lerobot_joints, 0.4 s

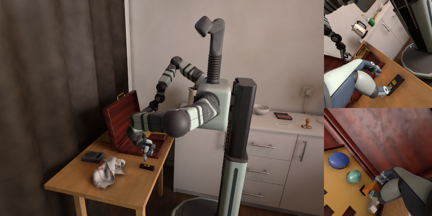R joints 122 31 40 123 45 30 -9, 482 -167 62, 0 -1 -100, 100 1 0, 18, tips 13 23 104, 19 54 105, 5 53 106, -8 36 47. L joints 137 75 31 124 48 -31 -135, 329 255 73, -1 -1 -100, 9 100 -1, 39, tips 13 -13 105, 20 -65 106, 5 -65 105, -9 -34 55. Torso joints 717. Base. Camera 52 1067 637, 23 -91 -34, -97 -25 1
{"right_j1.pos": 121.7, "right_j2.pos": 30.5, "right_j3.pos": 40.4, "right_j4.pos": 123.0, "right_j5.pos": 44.5, "right_j6.pos": 30.2, "right_j7.pos": -8.8, "right_grip.pos": 22, "right_thumb_x.pos": 13.1, "right_thumb_y.pos": 23.1, "right_thumb_z.pos": 104.3, "right_index_x.pos": 19.2, "right_index_y.pos": 53.5, "right_index_z.pos": 104.8, "right_middle_x.pos": 4.7, "right_middle_y.pos": 53.0, "right_middle_z.pos": 105.5, "right_ring_x.pos": -8.3, "right_ring_y.pos": 36.2, "right_ring_z.pos": 47.1, "left_j1.pos": 136.9, "left_j2.pos": 75.3, "left_j3.pos": 30.8, "left_j4.pos": 124.0, "left_j5.pos": 47.6, "left_j6.pos": -30.5, "left_j7.pos": -134.8, "left_grip.pos": 48, "left_thumb_x.pos": 12.6, "left_thumb_y.pos": -13.5, "left_thumb_z.pos": 104.6, "left_index_x.pos": 20.0, "left_index_y.pos": -64.8, "left_index_z.pos": 105.7, "left_middle_x.pos": 4.8, "left_middle_y.pos": -64.9, "left_middle_z.pos": 105.4, "left_ring_x.pos": -8.7, "left_ring_y.pos": -34.2, "left_ring_z.pos": 55.4, "t1.pos": 717.5, "forward.pos": 0.0, "left.pos": 0.0, "turn_left.pos": 0.0}

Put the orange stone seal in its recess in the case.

{"right_j1.pos": 121.3, "right_j2.pos": 29.4, "right_j3.pos": 40.3, "right_j4.pos": 122.9, "right_j5.pos": 44.7, "right_j6.pos": 31.0, "right_j7.pos": -9.2, "right_grip.pos": 3, "right_thumb_x.pos": 12.1, "right_thumb_y.pos": 34.1, "right_thumb_z.pos": 101.3, "right_index_x.pos": 19.1, "right_index_y.pos": 48.9, "right_index_z.pos": 104.1, "right_middle_x.pos": 5.0, "right_middle_y.pos": 47.0, "right_middle_z.pos": 103.2, "right_ring_x.pos": -8.3, "right_ring_y.pos": 36.3, "right_ring_z.pos": 47.0, "left_j1.pos": 136.9, "left_j2.pos": 75.4, "left_j3.pos": 30.8, "left_j4.pos": 123.9, "left_j5.pos": 47.6, "left_j6.pos": -30.5, "left_j7.pos": -134.8, "left_grip.pos": 48, "left_thumb_x.pos": 12.4, "left_thumb_y.pos": -12.8, "left_thumb_z.pos": 104.6, "left_index_x.pos": 20.0, "left_index_y.pos": -65.4, "left_index_z.pos": 105.6, "left_middle_x.pos": 4.8, "left_middle_y.pos": -64.9, "left_middle_z.pos": 105.4, "left_ring_x.pos": -8.7, "left_ring_y.pos": -34.2, "left_ring_z.pos": 55.4, "t1.pos": 717.5, "forward.pos": 0.0, "left.pos": 0.0, "turn_left.pos": 0.0}
